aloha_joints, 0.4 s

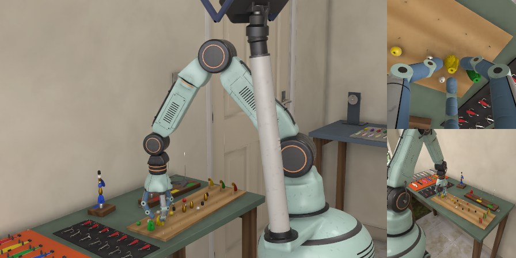R joints -21 26 116 -5 30 -65, 387 160 49, 0 1 -100, 0 100 1, 31, tips 0 -23 147, 20 12 147, -21 12 147. Torso joints 265. Base. Camera -676 1250 679, 62 -75 -22, -77 -63 -2
[-0.369, 0.450, 2.027, -0.090, 0.531, -1.127, 0.22, 0.000, -0.023, 0.147, 0.020, 0.012, 0.147, -0.021, 0.012, 0.147, 0.265, 0.000, 0.000, 0.000]

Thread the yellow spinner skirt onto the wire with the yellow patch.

[-0.368, 0.473, 2.029, -0.094, 0.505, -1.124, 0.15, 0.000, -0.018, 0.147, 0.015, 0.009, 0.147, -0.017, 0.009, 0.147, 0.265, 0.000, 0.000, 0.000]
